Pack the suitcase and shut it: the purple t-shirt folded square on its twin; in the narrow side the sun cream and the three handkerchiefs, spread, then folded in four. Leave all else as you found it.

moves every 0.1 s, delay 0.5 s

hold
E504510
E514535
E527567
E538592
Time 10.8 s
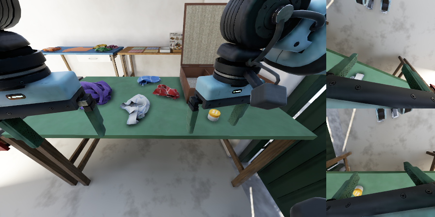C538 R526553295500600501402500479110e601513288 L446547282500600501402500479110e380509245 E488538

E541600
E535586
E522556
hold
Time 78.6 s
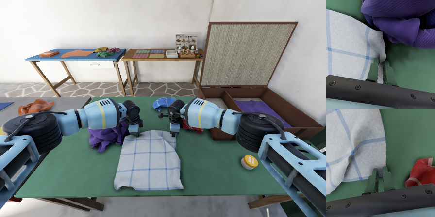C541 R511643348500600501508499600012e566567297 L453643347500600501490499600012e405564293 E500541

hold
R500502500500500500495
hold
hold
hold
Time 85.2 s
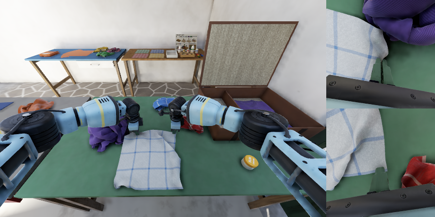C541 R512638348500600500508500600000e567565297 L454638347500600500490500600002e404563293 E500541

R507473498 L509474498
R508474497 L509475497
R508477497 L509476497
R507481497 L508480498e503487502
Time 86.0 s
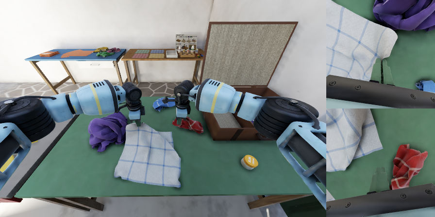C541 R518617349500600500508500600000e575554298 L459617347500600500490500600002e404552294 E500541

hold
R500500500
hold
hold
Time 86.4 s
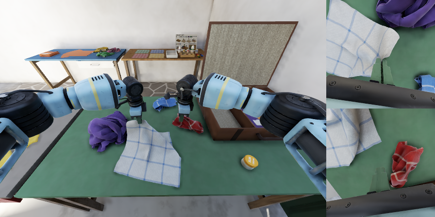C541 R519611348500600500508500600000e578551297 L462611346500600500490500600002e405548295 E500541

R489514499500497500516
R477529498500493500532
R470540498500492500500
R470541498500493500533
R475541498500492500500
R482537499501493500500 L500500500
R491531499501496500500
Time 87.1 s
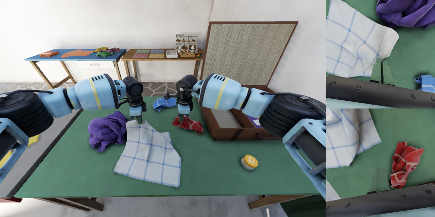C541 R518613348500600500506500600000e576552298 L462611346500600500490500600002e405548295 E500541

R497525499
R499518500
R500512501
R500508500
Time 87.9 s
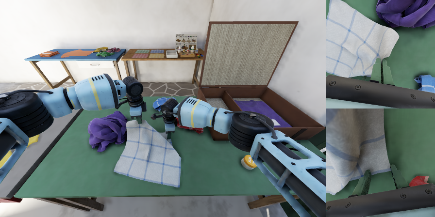C541 R503641346500600500490500600048e559567297 L461611346500600500490500600002e405548295 E500541

hold
R500505499499500500490
hold
hold
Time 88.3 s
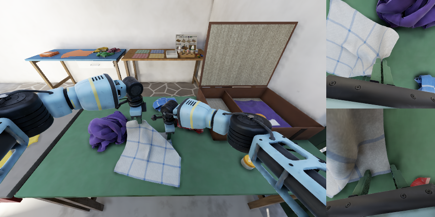C541 R503643347500600501490499600047e558568297 L461611346500600500490500600002e405548295 E500541

hold
R500505499500500500490
hold
hold
hold
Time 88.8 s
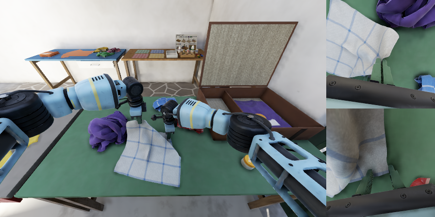C541 R503643347500600500490500600038e558568297 L461611346500600500490500600002e405548295 E500541

R501505500499500500490
hold
hold
R501505499
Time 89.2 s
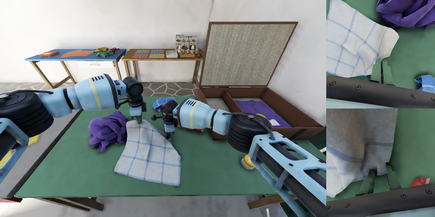C541 R503643347500600501490499600028e558568297 L461611346500600500490500600002e405548295 E500541

R501505499500500500491
hold
hold
hold
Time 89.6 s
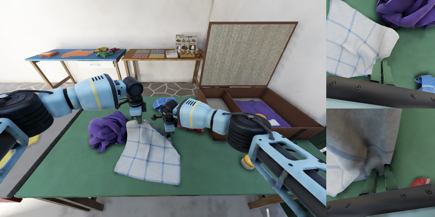C541 R503643347500600500490500600019e558568297 L461611346500600500490500600002e405548295 E500541

R501505500500501500495
R501505500500501500495
hold
hold
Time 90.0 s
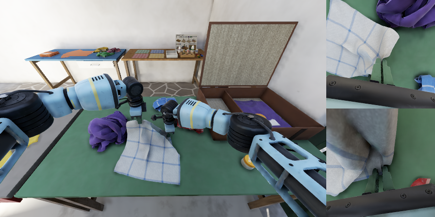C541 R503643347500600500490500599011e558568297 L461611346500600500490500600002e405548295 E500541

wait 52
R503496501
R505487501
R507477502
R508472501500500500495
R509471501 L501499500
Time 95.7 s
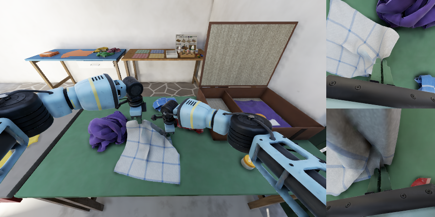C541 R503643347500600500491500600004e558568297 L461611346500600500490500600002e405548295 E500541

R511473500500501500500e513481502 L501498500
R512472500500502500500e515481501 L502496500
R514470499500503500500 L503494500
R515471498499503500500 L504493499
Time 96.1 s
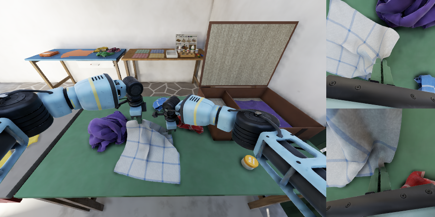C541 R505636347500600500491500600002e561565297 L461611346500600500490500600002e405548295 E500541

R515470500499502500500 L504490500
R514474499499502500500 L504491500
R514477499500502499500 L503492500
R512480500500502499500 L503493500
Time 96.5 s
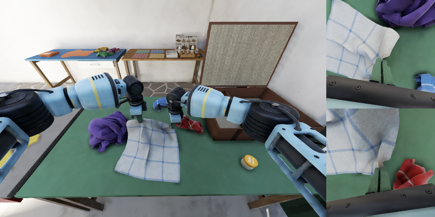C541 R510624347500600501493499600002e568557298 L462610346500600500490500600002e406547295 E500541

R508486500500502500500 L503494500
R505493500
R502498500500501500500
hold
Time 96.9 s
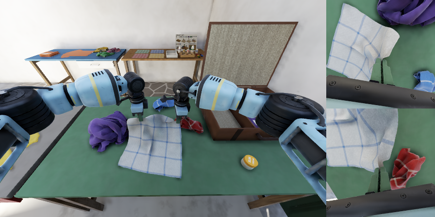C541 R516612347500600500496500600002e575551298 L464606346500600500490500600002e407546295 E500541

hold
hold
hold
hold
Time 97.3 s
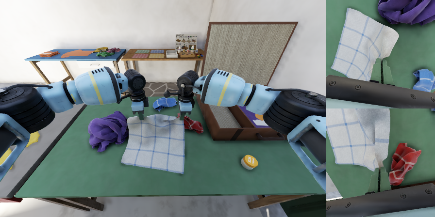C541 R520606347500600500499500600002e579548297 L465604346500600500490500600002e407545296 E500541

hold
R502492495 L500493496500501500500
R503483491 L501485491500502500500
R505476487 L502478487500503500500
R506474483 L502476483
R506471480 L501474480500502500500
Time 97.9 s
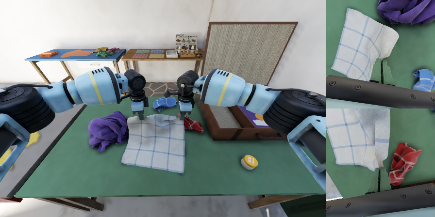C541 R520606347500600500499500600002e579548297 L465604346500600500490500600002e407545296 E500541

R506469478 L501472478500503500500e490483495
R506470475 L501473476499503500500e492481495
R505473474 L502475475499502500500e492486495
R504476474 L501477474500502500500e492489495
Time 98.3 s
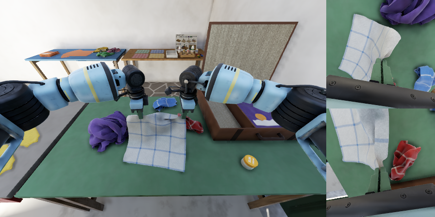C541 R521600343500600500499500600002e582545296 L465599343500600500493500600002e406542295 E500541

R503480474 L501481474500502500500e490491494
R501483471 L500484471e491491494
R500487468 L500487468e491492494
R501488463 L500488463e490491493
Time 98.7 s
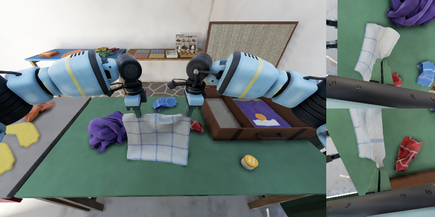C541 R523587334500600501499499600002e589538293 L466587333500600500497500600002e401535293 E500541

R501488458 L500488458e490492493
R501488454 L500487455e492490493
R500489453e508488493 L499489453e492490492
R500491455e506487493 L499490454e494489493
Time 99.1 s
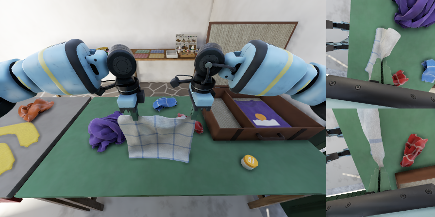C541 R524577320500600501499499600002e595534290 L467577319500600501499499600002e397531290 E500541

R500491457 L500491457e497490495
R501493462 L500493463e500490496
R501494468 L500494469
R500496477 L500496477
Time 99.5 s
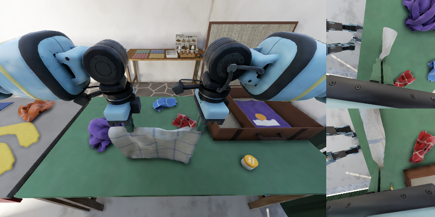C541 R525572301500600501499499600002e599530287 L467572301500600501499499600002e393527287 E500541

R500498486 L500498485
R500503496501500499500 L500503495501501500500
R500508503503500499500 L501508502503501500500
R499514507503500500500 L501514507503500500500
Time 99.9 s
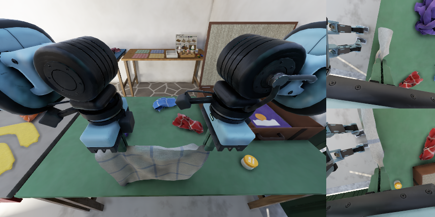C541 R525569285500600501499499600002e602525284 L467569285500600501499499600002e391522284 E500541

R499518510504500501500 L500518510504500500500
R500521512504500500500 L500521512504500500500
R500522513504500500500 L500521513504500500500
R500521514505500500500 L500521515505500500500
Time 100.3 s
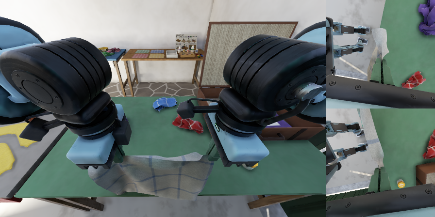C541 R525568278500600501499499600002e601523284 L467568278500600501499499600002e391520284 E500541

R500521516507500500500 L500521516507500500500
R500522519507500500500 L500522518507500500500e500508502
R500523521507500501500 L500524521507500500500
R500524524507500501500e500512501 L501525523507500500500
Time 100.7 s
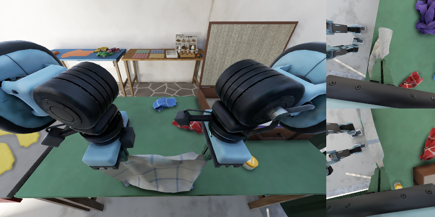C541 R525576282500600507499493600002e602527285 L467576282500600507499493600002e391524285 E500541

R499526526507500500500e499511502 L501526525507500500500
R499526527508500500500 L500526527507500499500
R499526528508500500500 L500526528508500499500
R500527529507500500500 L500527529507500500500
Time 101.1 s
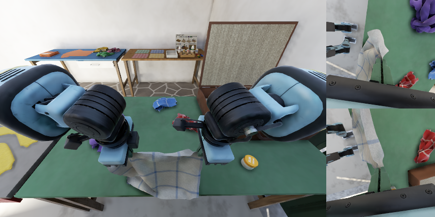C541 R525587290500599516499484599002e602533286 L467587290500599516499484599002e391529286 E500541

R500526531507500500500 L501527530507500500500
R500527531507500501500 L500527530507500500500
R500526530507500501500 L500526529508500500500
R499525530508500500500 L500525529508500499500
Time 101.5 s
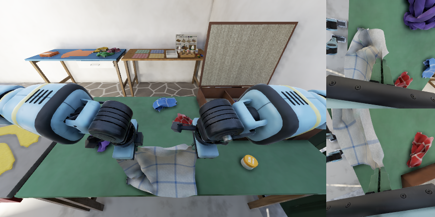C541 R525598302500596527499473596002e602539287 L467598301500596526499474596002e391535288 E500541

R499524530508500500500e494512503 L500524528507500499500e505513503
R500523528507500500500e494511503 L500523526507500500500e506511503
R500522527507500500500e495513502 L501522525507500500500
R500520525507500501500e494513502 L501519523507500500500
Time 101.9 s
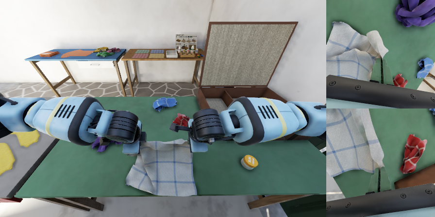C541 R525610315499593536499464593002e601546288 L467610314499593536500464593002e392543289 E500541

R500519523507500501500 L500518521507500500500
R500518522506500500500 L500517520506500499500
R499517521506500500500 L500516519505500499500
R499517521505500500500 L500516518505500500500
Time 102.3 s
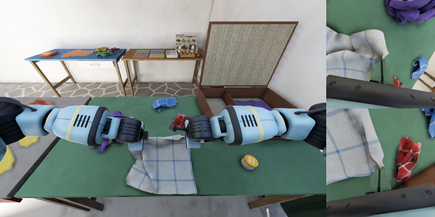C541 R525620328500589546499454589002e599552289 L467621326500589546500454589002e394549290 E500541

R500517521505500500500 L501515517505500500500
R500515519505500500500 L501514516505500500500
R500513516505500501500 L500512515505500500500
R500510514505500501500 L500510512505500500500
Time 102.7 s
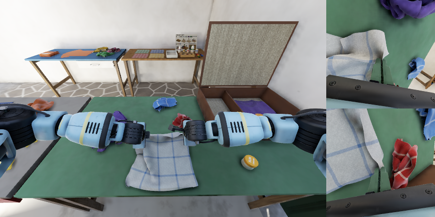C541 R525628338500584554499446584002e596558290 L466628336500584554499446584002e396555291 E500541

R500508510504500500500 L500507508505500500500
R500504505 Le503501500
R500501502501500500500 L500501501
L500499501
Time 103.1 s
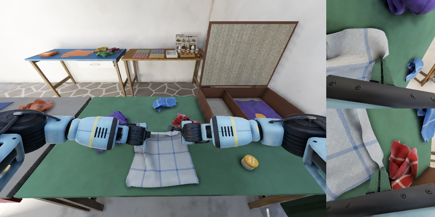C541 R524635347499580560499440580002e593563290 L467635343500580560500440580002e399560291 E500541

R500501499
hold
hold
hold
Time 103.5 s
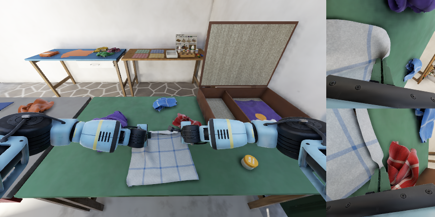C541 R524638351499577564499436577002e591566290 L467638346500577564500436577002e401563292 E500541

R500500501500500500518 L500499501500500500518
R501499502500500500538 L500499503500500500538
R501498501 L500498503
R502495500 L500495501499500500500
R503484498495498499500 L496485499495498498500
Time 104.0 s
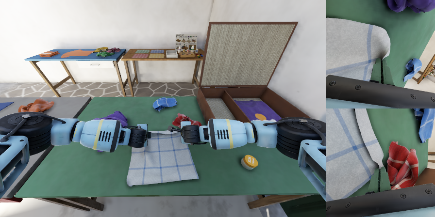C541 R524639351499577564499436577002e591566290 L466638347500577564500436577002e401563292 E500541

R506472496491496497500 L491474497491496497500
R507463494489495496500e509466502 L487467495489495497500
R509463491488495496500e510466500 L486466492489495497500
R508469490490492497500e512473496 L486470492490494498500
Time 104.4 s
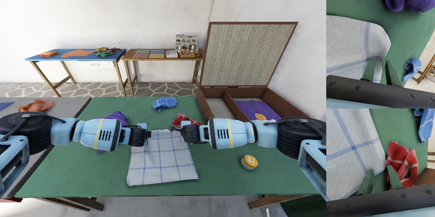C541 R525638351499577564499436577033e591566290 L466637347499577564500436577025e401563292 E500541

R508476490493489497500 L487477493492493498500
R508482490494488497500 L487482493493493498500
R509483490493488497500 L486483493493492498500
R508482489494488497500 L486483492493492498500
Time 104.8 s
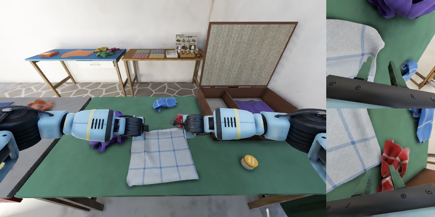C541 R527627349499583555493445583040e594556291 L463627346500583555493445583040e396555291 E500541

R508483488494487496503 L486484491493492498503e492487495
R509485487493487496500 L486485492494492499500
R509485487493488497500 L485485492494492499500
R509486487494488497500 L486485492493492498500
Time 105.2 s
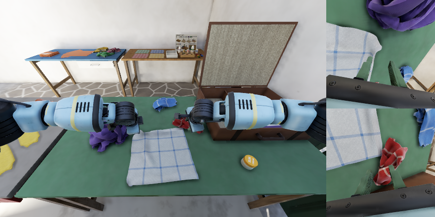C541 R531616345496590544478456587040e600547289 L457616342498590544483457588040e391548288 E500541

R508487487494488496500 L486486491493492498500
R508487488494488497500 L486488492493492498500
R507488488494488497500 L487489492493493498500
R507490488493488496500 L488490492493493498500
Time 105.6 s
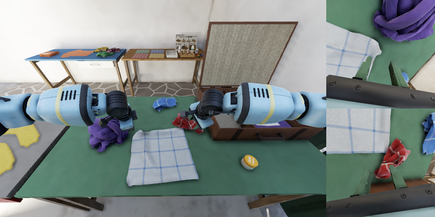C541 R534609341494593536462465585043e604541285 L452610339497593535472465589043e387543286 E500541

R507491488493488496500e502491497 L489491492493492498500
R507493489494488497500 L489492493493492498500
R506493490494487497500 L490493494494492499500
R505495490493487497500 L491495494494492499500
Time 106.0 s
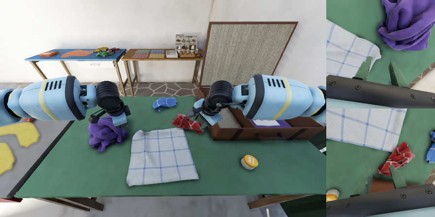C541 R538603334493597524443476579043e608538283 L445603335496597524459476588043e382541283 E500541

R504496492494488496500 L492495495493492498500
R503497493494488496500 L494497496493492498500
R503498495494489497500 L495499497494493498500
R502499497496493498500 L497500498496496499500
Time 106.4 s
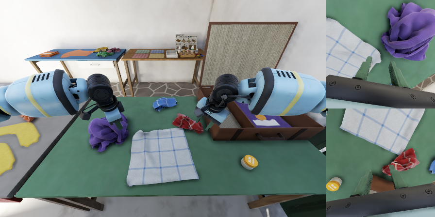C541 R541599329495599514428487568043e609535281 L440599331497599514448487585043e379539280 E500541

hold
hold
hold
R496505496500507500500 L505504495500503500500
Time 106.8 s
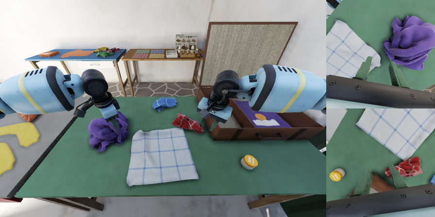C541 R543597325499600504416497554043e608534282 L437597329499600503438497578043e378539279 E500541

R492510492500514500500 L511509489500506500500
R490513489500516500500 L514513485500507500500
R489514488500516500500 L515514484500507500500
R488517487500516500500e495502504 L516516482500507499500e503503503
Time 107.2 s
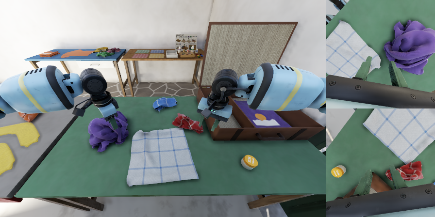C541 R544597324500600500413500549043e607534282 L436597328500600500435500576043e378539279 E500541

R487518486500515500500 L516518481500507499500
R486519485500515500500 L517520480500507500500
R486521486500516500500 L518521480500507500500
R487523485499516500500 L518522480500508500500
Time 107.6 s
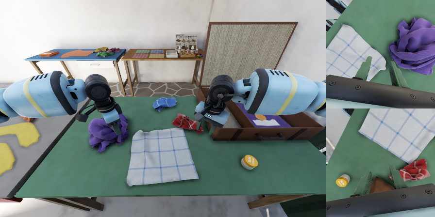C541 R541600321500600500422500562043e607535283 L440600325500600500441500581043e378541280 E500541

R488523485500516500497 L516523480500507500497
R488524486500516500497 L515523480500507499500
R489524487500516500500 L514523481500507499500
R491524487500515500500 L512523484500507500500
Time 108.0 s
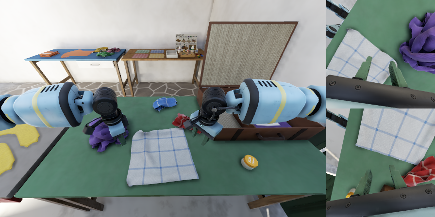C541 R534609315500600500441500581043e604537285 L448609315500600500451500587043e380543281 E500541

R493523488500515500500 L510524485500507500500
R495522491500516500500 L507523487500507500500e506510503
R496522492500515500500 L505522489500507500500e505509502
R498523494500509500500 L502522491e503511501
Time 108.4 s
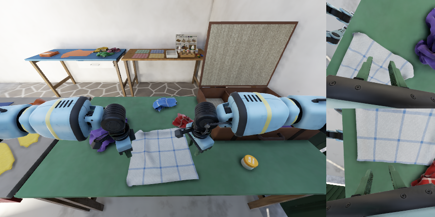C541 R530618309500600500460500592040e600542288 L454618308500600500460500592040e383548284 E500541

R500523495e497511501 L500524493e502513500
R500522496e497510501 L500522495
R500518497e497509500 L501518497
R500516497 L500515497
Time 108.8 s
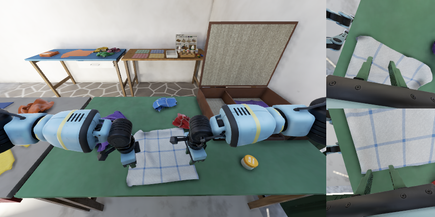C541 R526629304500600500485500599040e597548290 L459630301500600500471500596040e387554286 E500541

R500512499 L500510499
R500508500 L500507499
R500505500 L500504499
hold
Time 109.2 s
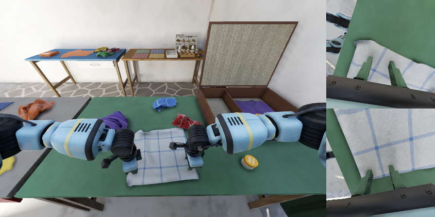C541 R526639302500600500490500600040e596553290 L459639298500600500473500596040e388559286 E500541

hold
hold
R500502495 L500502496
R500502490 L500502492
